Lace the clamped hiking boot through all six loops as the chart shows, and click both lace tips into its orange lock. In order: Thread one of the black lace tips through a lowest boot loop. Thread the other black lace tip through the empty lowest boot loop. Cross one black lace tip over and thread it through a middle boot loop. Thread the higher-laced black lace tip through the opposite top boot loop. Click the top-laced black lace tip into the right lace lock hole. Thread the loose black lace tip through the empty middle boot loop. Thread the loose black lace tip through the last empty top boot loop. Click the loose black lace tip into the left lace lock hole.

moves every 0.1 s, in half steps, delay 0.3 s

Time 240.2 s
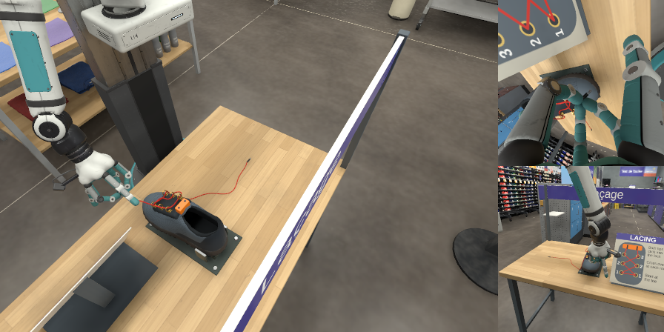C553 R408672355540588475534512593003t500491633i595469643m506508635r494507633l401468641e388530424

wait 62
R497498504
R493498505
R491498505
R489498506
R489498506
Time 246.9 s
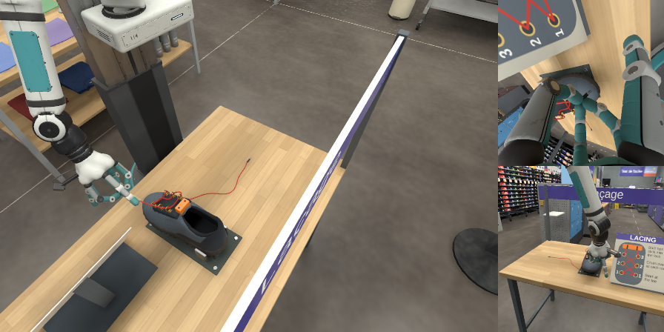C553 R408672355540588475534512593003t500491633i595469643m506508635r494507633l401468641e388530424

R489498506
R489498506
R489498506
R489498506
R489498506
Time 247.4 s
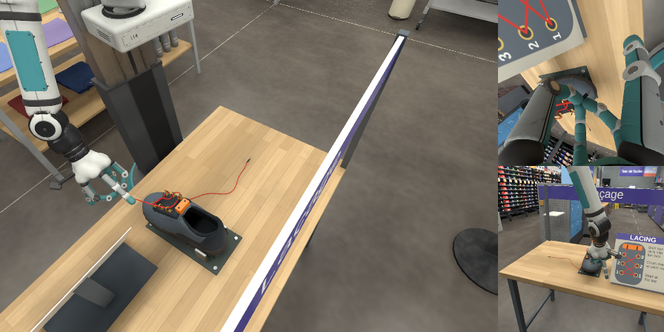C553 R405673356540588474534512593003t500491633i595469643m506508635r494507633l401468641e387530424

hold
hold
hold
hold
hold
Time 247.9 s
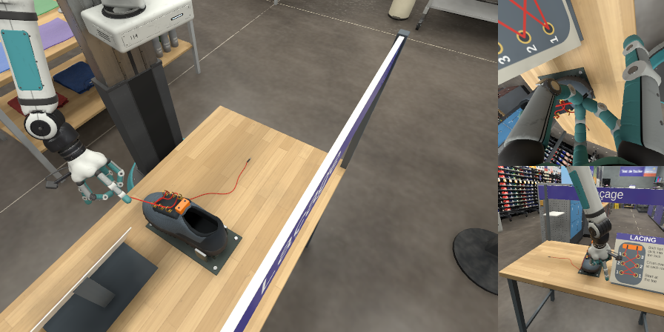C553 R402673357540588474534512593003t500491633i595469643m506508635r494507633l401468641e385530425

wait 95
R504496499498500498500
R513494492497498495500
R527488484497498491500
R538484476496496485500
R550482467495494481500
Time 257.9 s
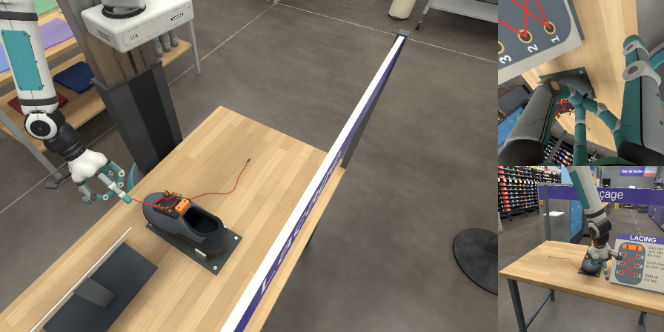C553 R403672356541587474534512593003t500491633i595469643m506508635r494507633l400468640e385530425

R557478460493494479500t500505497l498499499
R563474459494494477500
R564472464494494475500t500505496r504497496l499500499
R566470468492492474500t500506496i499500500m495494494r504496496
R567468472492492474500t500506495m495493493r505495495l503501502
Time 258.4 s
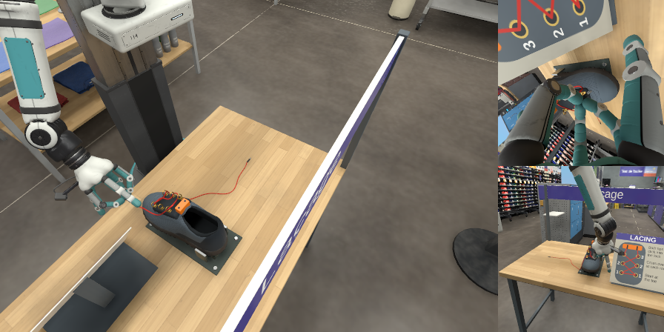C553 R416668347555579473531511594003t500491633i595469643m506508635r494507633l399467639e387533422

R569468474492492474500t500507495i498501501l505501503
R568470476492490474500t500508494i497501502m494492492r506495494
R570472477492490474500i496501502m494491492r506494494
R572476481492490472500i497501501l503501502
R567482498496490473500i499500500l503501502
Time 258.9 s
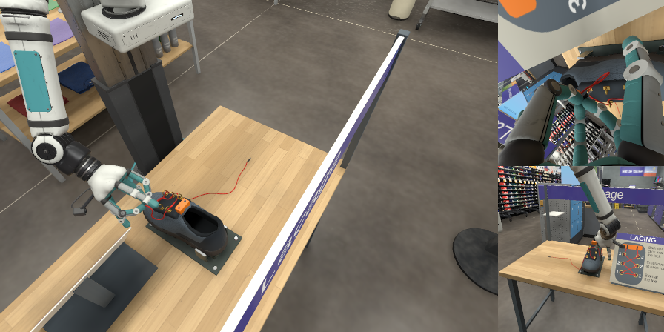C553 R435660339573563473526510596002t500492633i593469643m506508635r494506633l402468641e392539418

R558490517500492476500i499501500
R540496527503496482500
R526502528504496488500t500507495m495492493r506495495
R515504523503498492500t500505496r505496496
R508506513l499500499
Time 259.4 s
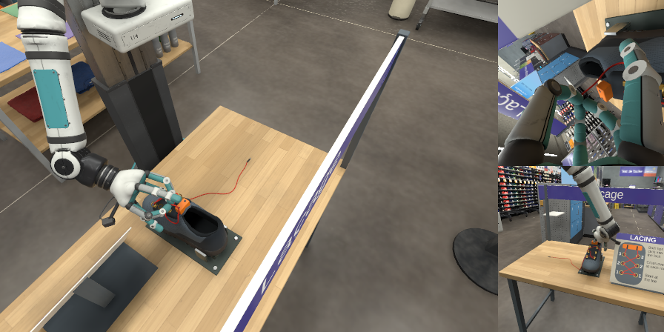C553 R452655337587545478520508598002t500492633i590470645m505509635r494506633l406469643e397548415

R503504509
Rl500500499
Rl502501501
R500498502
Rl504501502
